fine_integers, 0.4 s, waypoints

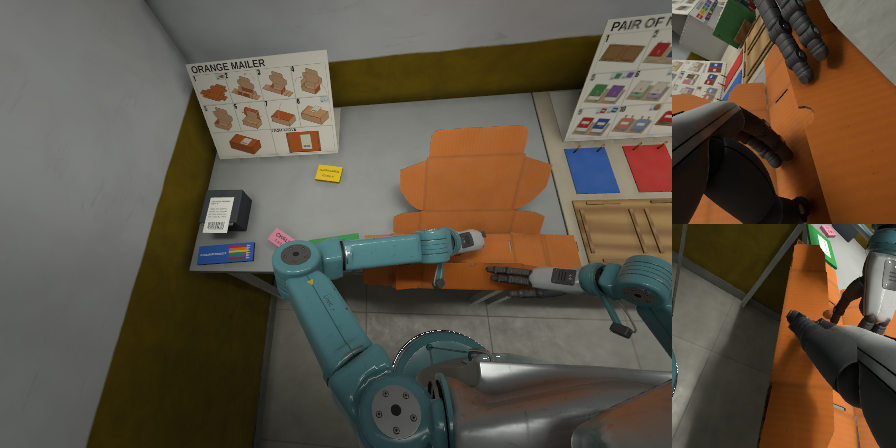R 298 -110 850, -2 -11 -99, 35 93 -11, 32, tips 56 103 74, 27 143 96, 9 159 95. L 416 54 837, 26 2 -97, -26 97 -4, 41, tips 12 -21 123, 20 -76 125, 4 -79 125. Base. Camera 149 251 1648, 37 16 -91, 5 -99 -15
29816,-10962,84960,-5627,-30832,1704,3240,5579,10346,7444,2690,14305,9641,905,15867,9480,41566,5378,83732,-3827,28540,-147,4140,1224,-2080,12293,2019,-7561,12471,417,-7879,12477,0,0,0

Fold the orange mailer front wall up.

30160,-11390,83870,-5946,-30350,2968,1740,5580,10351,7437,2654,14315,9722,-480,13892,11518,41550,5813,82426,-3867,28662,59,4871,1509,-1551,12412,2125,-7883,12548,421,-7887,12473,-13,-19,-4
